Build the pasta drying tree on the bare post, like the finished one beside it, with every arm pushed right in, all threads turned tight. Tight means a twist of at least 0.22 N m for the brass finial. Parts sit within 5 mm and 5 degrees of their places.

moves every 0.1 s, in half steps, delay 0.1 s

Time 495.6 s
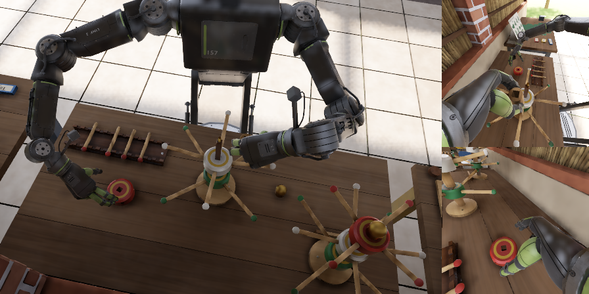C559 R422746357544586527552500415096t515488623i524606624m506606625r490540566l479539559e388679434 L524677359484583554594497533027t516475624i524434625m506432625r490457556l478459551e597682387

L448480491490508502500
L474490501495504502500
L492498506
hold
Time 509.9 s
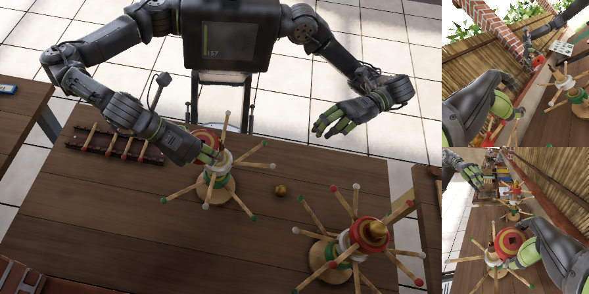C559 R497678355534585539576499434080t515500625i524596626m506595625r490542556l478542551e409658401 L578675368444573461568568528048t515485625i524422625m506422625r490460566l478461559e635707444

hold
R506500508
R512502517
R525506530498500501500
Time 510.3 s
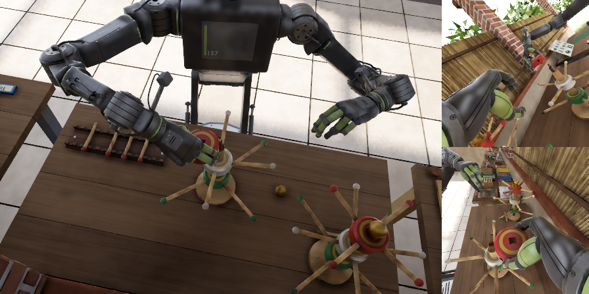C559 R498678355534586539576500434080t516500625i524596626m506595625r490543556l478542550e409658401 L578675368444573461568568528048t515485625i524422625m506422625r490460566l478461559e635707444

R535508543
R539508548498500501500
R536510545499500503500
R527514534
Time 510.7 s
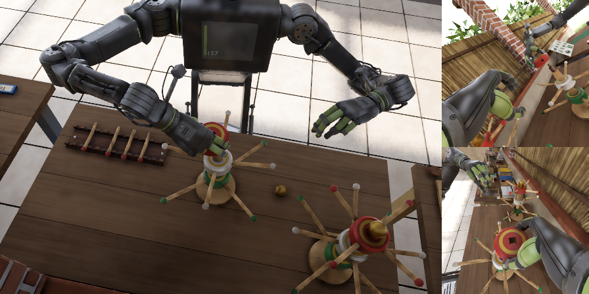C559 R505680363533586538575500434080t516500625i524596626m506595625r490543556l478542550e409657401 L578675368444573461568568528048t515485625i524422625m506422625r490460566l478461559e635707444

R516518521
R508526512
R502532505e496508502
R498536501
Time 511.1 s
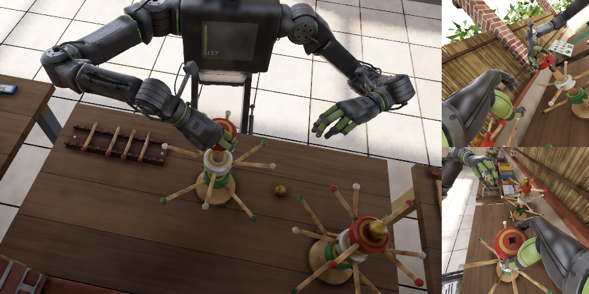C559 R509684368532587538576501435080t516500625i524596626m506595625r490543556l478542550e409658400 L578675368444573461568568528048t515485625i524422625m506422625r490460566l478461559e635707444

R498534501
R499538503
R499536503
R498528501
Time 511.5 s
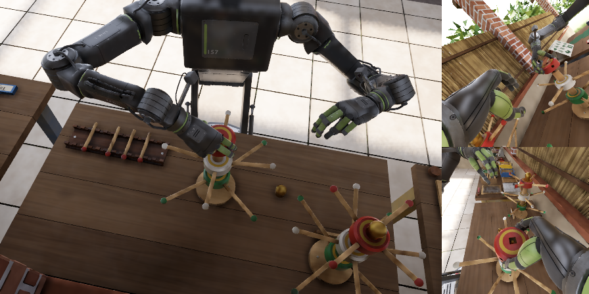C559 R509692368532587538576501435080t516500625i524596626m506595625r490543556l478542550e409661401 L578675368444573461568568528048t515485625i524422625m506422625r490460566l478461559e635706444

R498516501
Rt502547494
R499502503
hold
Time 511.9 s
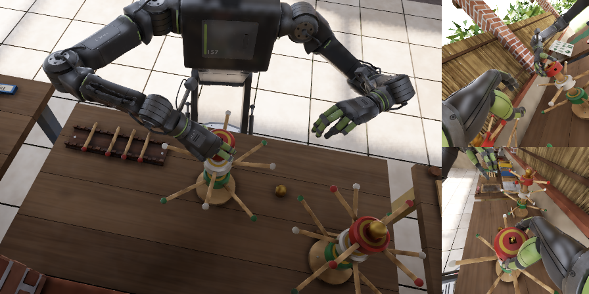C559 R509696368532587538576501435080t516500625i524596626m506595625r490543556l478542550e408664401 L578675368444573461568568528048t515485625i524422625m506422625r490460566l478461559e635706444

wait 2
R498502501t500524500i499488501m500487499
Rt500499500i500499500m500499500
R498502501t500498500i500502500m500502500
Rt500496500i500504500m500504500
Rt500494499i500506499m500509500r500499502l500499501
Rt499493499i499506498m500509500r500498506l500499503
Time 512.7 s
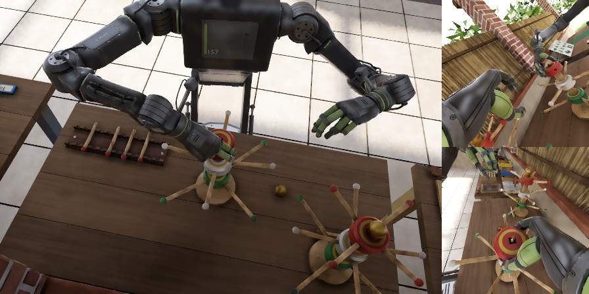C559 R509696368532587538576501435087t516496625i524600626m506597625r490543556l478542550e408664401 L578675368444573461568568528048t515485625i524422625m506422625r490460566l478461559e635706444

Ri499505498m500505500r500499504l501498506
R497498499i499505498r500497504
R491496495r500499505
R485490487i500505498l500500502
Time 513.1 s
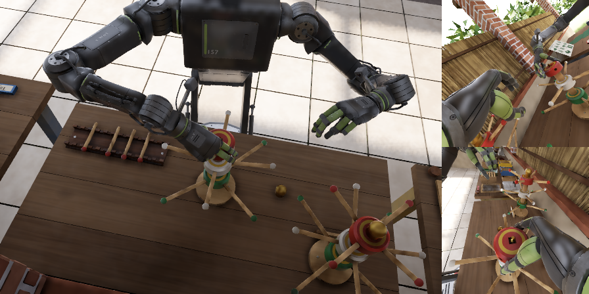C559 R509696368532587538576501435096t515490624i524604625m506605625r490541561l479540556e408664401 L578675368444573461568568528048t515485625i524422625m506422625r490460566l478461559e635706444

R475484474i500502499l500500502
R465480461498500501500i501500500r500500502
R457488458496498502500l500500502
R449502461494494505500t500508501i500495500m500494500r500500501
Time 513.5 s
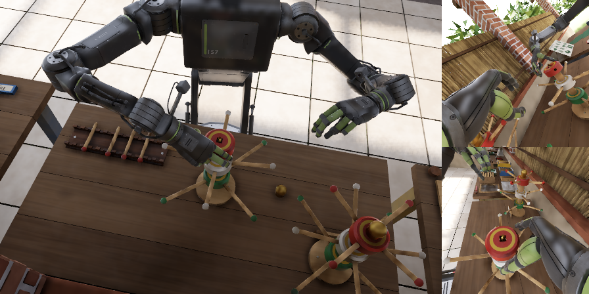C559 R503693362532587538576501434096t515490624i523603625m506605625r490540565l478539558e408663402 L578675368444573461568568528048t515485625i524422625m506422625r490460566l478461559e635706444

R438528469488488508500t500514501i500489500m500488500e486506513
R426552477484482509500t500513500m500488500e479514521
R418568489482480508500t500510500m500488500
R413574502483480506500t500511500i500493499m500488500
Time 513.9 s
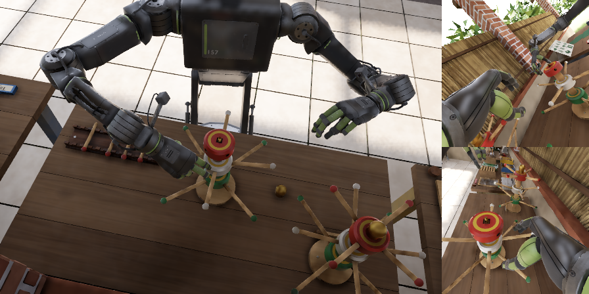C559 R490699354524591533581500441076t515502625i524592626m506595625r490540566l478539559e405665404 L578675368444573461568568528048t515485625i524422625m506422625r490460566l478461559e635707444

R410574515484480503500t500514500i500489500m500488500
R411576527487482500500t500512500i500488500m500488500
R415574541488482499500t500510500i500488500m500488500
R423572553491482500500t500509500i500488500m500488500
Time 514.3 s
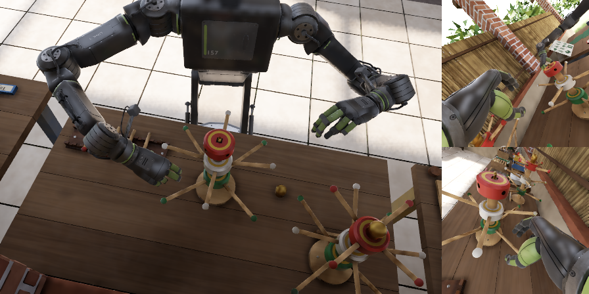C559 R470716357518595526589495454050t515516625i524582625m506580625r490540566l478539559e396673415 L578675368444573461568568528048t515485625i524422625m506422625r490460566l478461559e635707444

R432570564491484500500t500509500i500488500m500488500e464506567
R443568572490484502500t500510500i500488500m500489500e467498568
R451566581489484505500t500504500i500494500m500495500e470492569
R464564589488486508500t500504500i500495500m500496500
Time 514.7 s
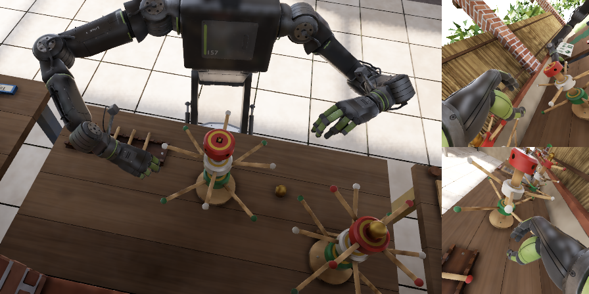C559 R455731370515597521594493466024t515527625i524567626m506565626r490540566l478539559e389675430 L578675368444573461568568528048t515485625i524422625m506422625r490460566l478461559e635707444

R476562597486486513500t500504499i500497499m500497499
R487560601483486516500t501515495i499492498m500492497r500501498l501500498
R497554596481488517500t500507498i500497499m500497499r500500499l501500500
R505544583483490516500t501512496i499494498m500495498r500500498l500500498
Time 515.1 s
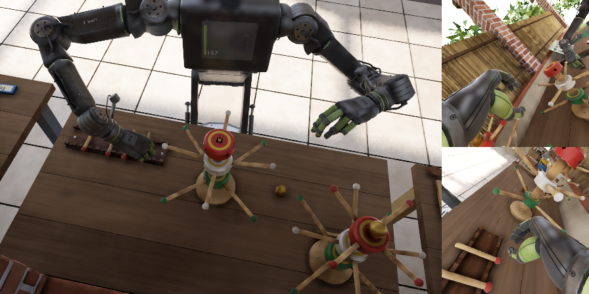C559 R449745391504599511597498477011t515534623i523560625m506559624r490540566l478539559e383671446 L578675368444573461568568528048t515485625i524422625m506422625r490460566l478461559e635707444

R507528558488494512500t499493503i501503501m500504502r500500501l500500501
R505516531494498505500
R501508513m500505502
hold
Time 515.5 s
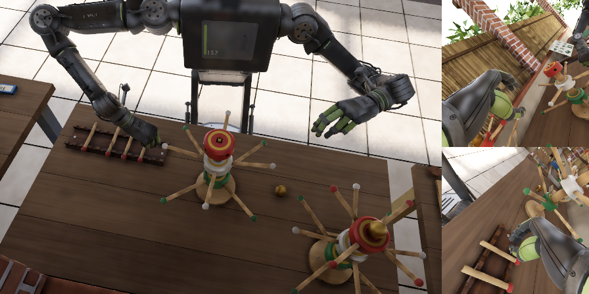C559 R449752404495600501598505482009t515536624i524560625m506560625r490540565l479539559e382668453 L578675368444573461568568528048t515485625i524422625m506422625r490460566l478461559e635707444

hold
hold
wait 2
R494502501
R488506503
